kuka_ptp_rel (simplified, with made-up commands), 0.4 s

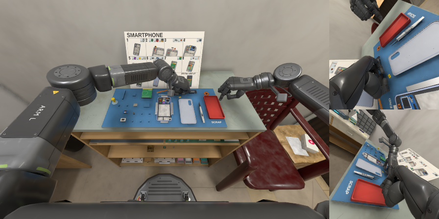R joints 59 68 -56 92 128 -63 -66, 466 -274 90, 9 33 -94, 25 91 34, 0, tips 21 45 80, 17 48 124, 6 44 75, -10 40 66, -23 39 60. L joints 89 10 -99 71 92 -40 -24, 559 -90 22, 23 4 -97, -18 98 0, 6, tips 18 -31 107, 18 -62 108, 6 -43 74, -10 -40 66, -22 -39 60. Torso joints 291. Base. Head 0 50. Camera 90 -3 494, 61 0 -79, 0 -100 0

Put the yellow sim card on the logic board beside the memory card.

R: PTP_REL {A1 -0.19, A2 -0.18, A3 -0.09, A4 -0.26, A5 -0.03, A6 0.06, A7 -0.24}
L: PTP_REL {A1 1.55, A2 0.00, A3 -6.89, A4 12.99, A5 -44.24, A6 -1.60, A7 42.83}
L: GRIP(6.7)
SET_torso({t1 1.7})
